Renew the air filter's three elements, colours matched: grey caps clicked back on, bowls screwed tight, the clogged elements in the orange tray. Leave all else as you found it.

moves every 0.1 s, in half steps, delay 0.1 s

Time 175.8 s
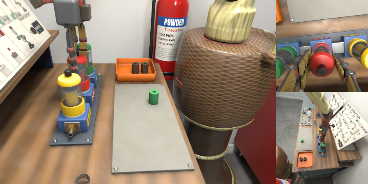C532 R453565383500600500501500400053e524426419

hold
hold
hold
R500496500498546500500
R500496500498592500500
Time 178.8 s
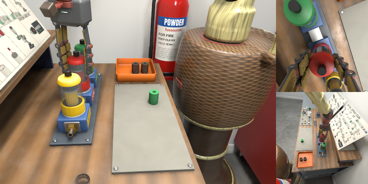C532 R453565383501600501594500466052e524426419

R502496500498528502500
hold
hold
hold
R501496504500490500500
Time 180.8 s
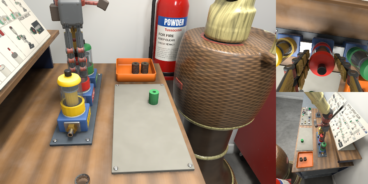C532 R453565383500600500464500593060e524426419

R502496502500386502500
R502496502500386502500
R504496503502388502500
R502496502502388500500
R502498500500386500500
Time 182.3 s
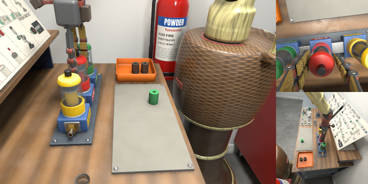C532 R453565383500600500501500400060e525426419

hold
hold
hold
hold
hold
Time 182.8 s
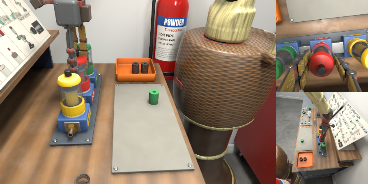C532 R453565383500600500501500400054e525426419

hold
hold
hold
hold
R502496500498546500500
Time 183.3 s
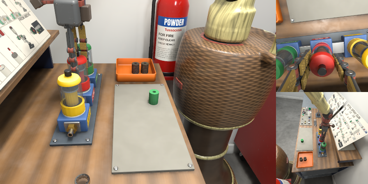C532 R453565383500600500501500400052e525427419

R500496500498592500500
R500496500498614500500
R500496500498616500500
R500496502498616500500
R500496502498614500500
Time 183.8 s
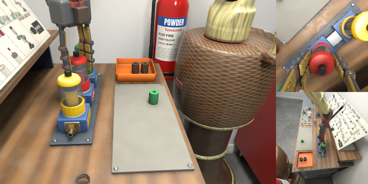C532 R453565383500600501434500425052e525427419

R500496502498614500500
R500496502498616500500
R500496502498616500500
R502496502498614502500
R502496502498614502500
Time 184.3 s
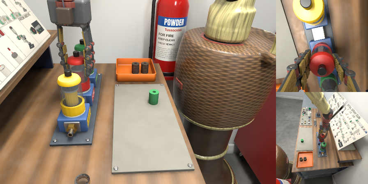C532 R453565383500600501402500519052e524427419

R501496504498614502500
R501496504498614502500
R501496504498614502500
R502496502498614500500
R504496503498614500500
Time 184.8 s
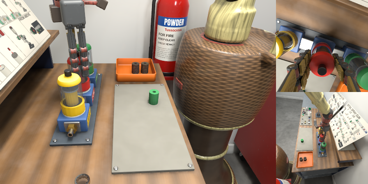C532 R453565383500600500476500597052e524427419

R504496503498614500500
R504496503498614500500
R504496503498614500500
R504496503498614500500
R504496503498614502500
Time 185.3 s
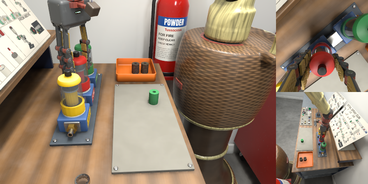C532 R453565383500600501563499578052e525427419

R504496503498614502500
R504496501498614502500
R504496501498614502500
R504496501498614502500
R504496501498606502510
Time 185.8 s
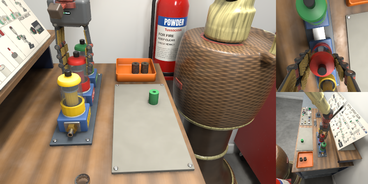C532 R453565383501600500597499475052e524427419

R502496500498568502508
R502496500500526502500
hold
R502496500500500500500
hold
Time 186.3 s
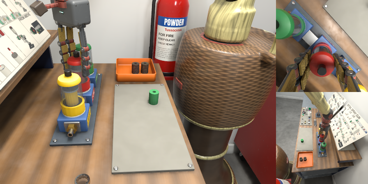C532 R453565383500600500579500439055e525427419

R501498504500492500500
R501496504500454502500
R501496504500412502500
R504496503500390500500
R502498502500386500500
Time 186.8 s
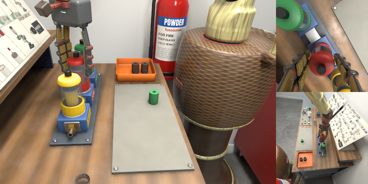C532 R453565383500600500594500467061e525427419

R502498502500386500500
R501496504500386500500
R501496504500386500500
R501496504500386500500
R501498504500386500500
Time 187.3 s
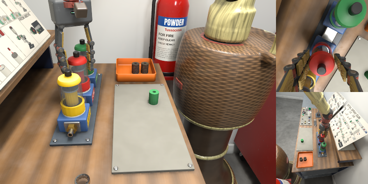C532 R453565383500600500577500564061e525427419

R500498502500386502500
R500496502500386502500
R502496502502386502500
R502496502502386500500
R502498502500386500500
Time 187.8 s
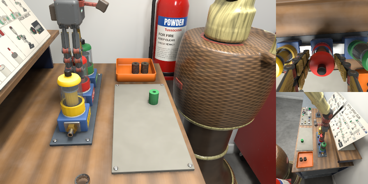C532 R453565383500600500484500599061e525427419

R500496502500386500500
R500496502500386502500
R502496502500386502500
R502498502500386500500
R502496502502386500500
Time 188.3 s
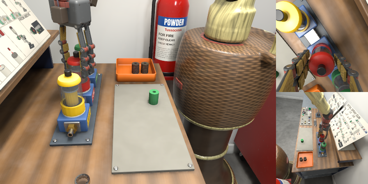C532 R453565383500600500407500537061e525427419

R502496502502386502500
R502496500500388502500
R502496502500388500500
R502496502500386500500
R502498502500386500500
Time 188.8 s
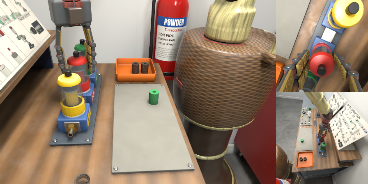C532 R453565383500600500420500439061e525427419

R502498502500386500500
R504496503500394502500
R502496502500432502500
R504496503500474500500
hold
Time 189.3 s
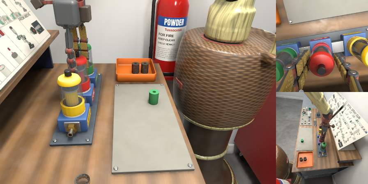C532 R453565383500600500499500400061e525427419

R502496502500500500481
hold
hold
hold
hold
hold
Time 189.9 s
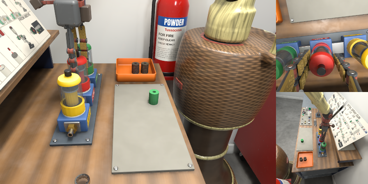C532 R453565383500600500501500400054e525427419

hold
hold
hold
hold
R500498500498544500500
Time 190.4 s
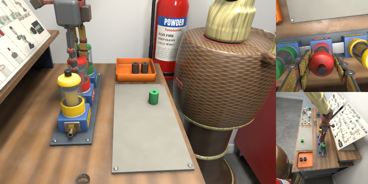C532 R453565383500600500501500400052e525427419

R500498500498586500500
R500498502498606500500
R500498502498606500500
R500498502498606500500
R500498502498606500500
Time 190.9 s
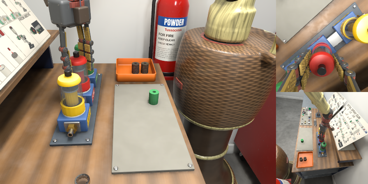C532 R453565383500600501438501422052e525427419

R500498502498606500500
R502498502498606500500
R501498504498606502500
R501498504498606502500
R501498504498606500500
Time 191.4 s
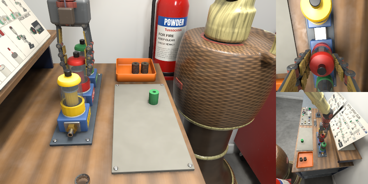C532 R453565383501600500400500506052e524427419

R501498504500606500500
R504498503500606500500
R504498503500604500500
R504498503498604500500
R504498503498606500500
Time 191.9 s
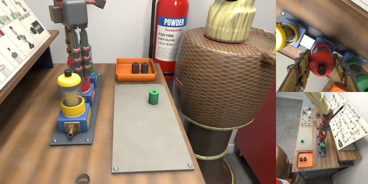C532 R453565383500600500447500585052e525427419

R504498503498606500500
R504498503498606500500
R504498503498606500500
R504498503498606500500
R504498501498606500500
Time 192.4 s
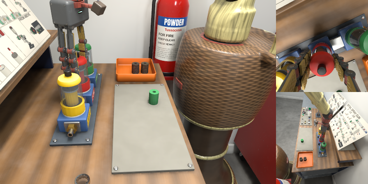C532 R453565383500600501548499588052e525427419

R504498501498604500500
R504498501496590499500
R504498501498574500500
R504498501498562502500
R504498501498552502500
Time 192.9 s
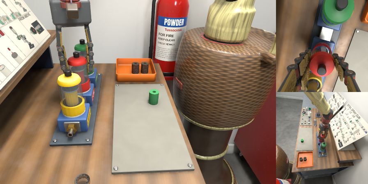C532 R453565383500600500595499532052e525427419

R504496503500532498500
R503496505500514498500
hold
hold
R503496507500504500515
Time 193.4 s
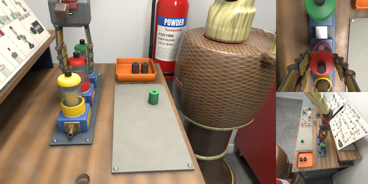C532 R453565383500600500600500510052e525427419

hold
hold
hold
hold
hold
hold
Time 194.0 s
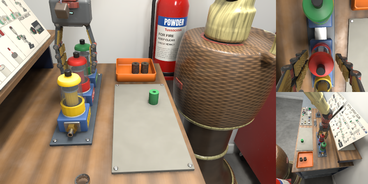C532 R454565383500600500600500508067e525427419

hold
hold
R502484502
R502468502
R502442502
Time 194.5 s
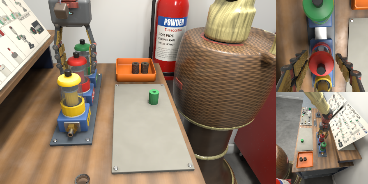C532 R454564383500600500600500508067e526426420

R501424504
R501418506
R501428510
R498444526
R495458546
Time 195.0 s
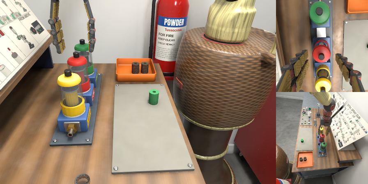C532 R454548384500600500600500508067e532420423

R494476574
R493492594
R492510596
R494524584
R496526558
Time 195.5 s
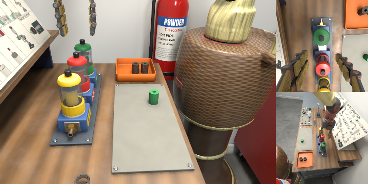C532 R452544402500600499600500508067e535417432

R497520534
R500510516
hold
hold
hold
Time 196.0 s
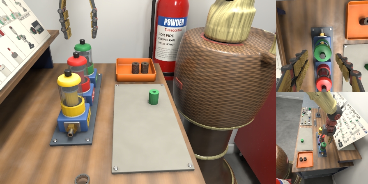C532 R451548411500600500600500508067e533418434

R504508501
R504520501
R504540501
R500554502
R502558502
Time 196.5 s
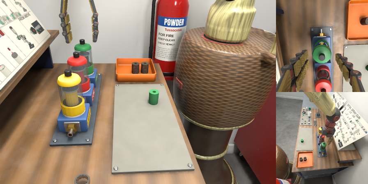C532 R451553410500600500600500508067e531419433

R502550502
R504534503
R504520503
R502508502
hold
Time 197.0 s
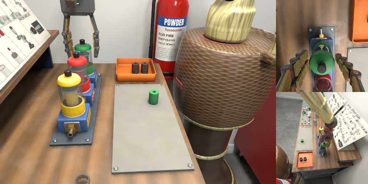C532 R451565410500600500600500508067e526424432

hold
R502496502500500500474
hold
hold
hold
hold
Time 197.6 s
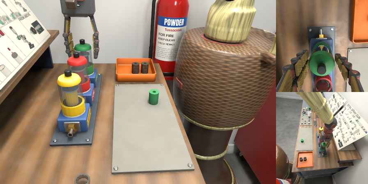C532 R451565410500600500600500508061e525424432

hold
hold
hold
hold
hold
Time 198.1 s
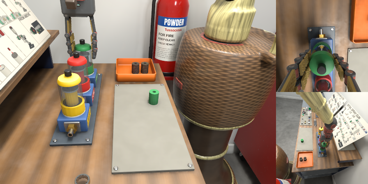C532 R451565410500600500600500508052e525424432

R501496504500456500500
R501496504500410500500
R501496504500390500500
R499496504500390500500
R499496504500388502500
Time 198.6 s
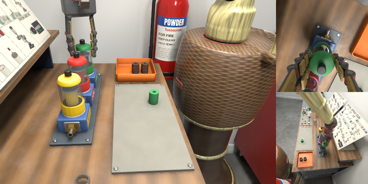C532 R451565410500600500583500556052e525424432

R500496502500388502500
R498496502500388502500
R498496502500388502500
R498498502500388502500
R498498502500390502500
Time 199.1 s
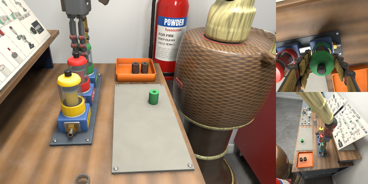C532 R451565411501600500497500600052e525424432

R498498500500390502500
R498498500500388502500
R498498500500388502500
R498498498500388502500
R498498498500388502500
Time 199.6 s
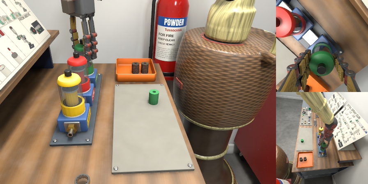C532 R451565411501600500414501551052e525424432

R498498498500388502500
R500498498500388502500
R500498498500390502500
R500498498500390502500
R502498498498388502500
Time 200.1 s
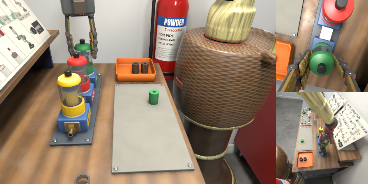C532 R451565411501600501411501454052e525425432

R502498498498388502500
R502498498498396502510
R502498498498434502508
R504498499498474502500
hold
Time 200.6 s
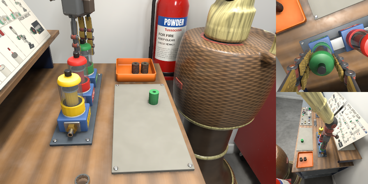C532 R451565410501600501479501402052e525424431

hold
hold
R502496502500508500500
R499496504500546500500
R500496502498588500500
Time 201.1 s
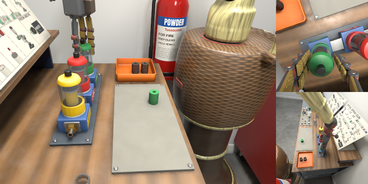C532 R451565410500600500480500402060e525424431

R502498502498610500500
R501498504500614500500
R501496504500614500500
R502496502500612500500
R502496502500612500500
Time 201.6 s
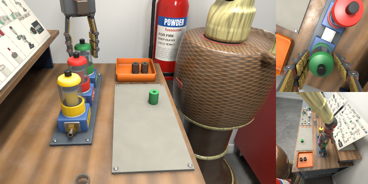C532 R451565410500600500410500457060e525424432

R502498502498614500500
R502498502498614500500
R501496504500614500500
R501496504500612500500
R502496502498612500500
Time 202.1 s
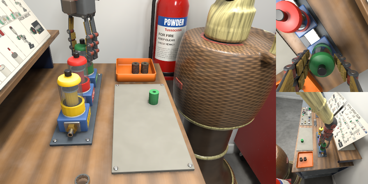C532 R451565410500600500416500555060e525424432

R504498503498614500500
R502496502498614500500
R502496502500614500500
R502496502500614500500
R504498503498612500500
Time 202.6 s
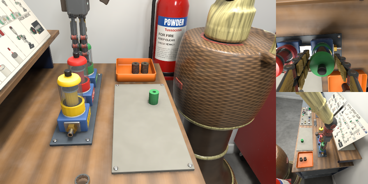C532 R451565410500600500504500600060e526424432

R504498503498612500500
R502496502498614500500
R500496500498614500500
R502496500498614500500
R502496502500612500500
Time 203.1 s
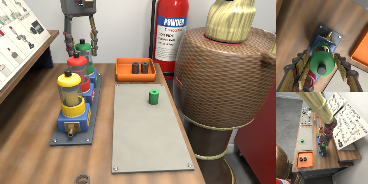C532 R451565410500600500588500548060e526424432

R502496502500612500500
R502498500498614500500
R502498500498614500500
R502498502498606500500
R502496502500568500500
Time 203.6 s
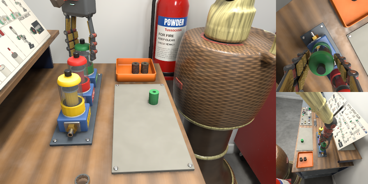C532 R451565410500600500586500450060e526424432

R502496502500526500500
hold
R502498502500498500481
hold
hold
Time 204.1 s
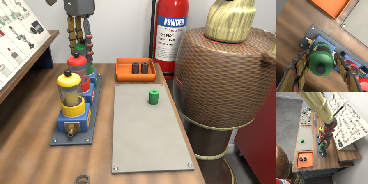C532 R451565410500600500567500426060e526424432

hold
hold
hold
hold
hold
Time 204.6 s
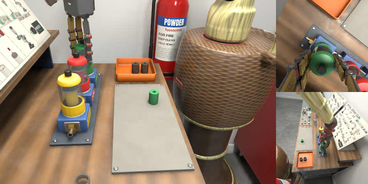C532 R451565410500600500568500427053e525424432

hold
hold
hold
hold
R504496501500456500500
R504496503500410500500
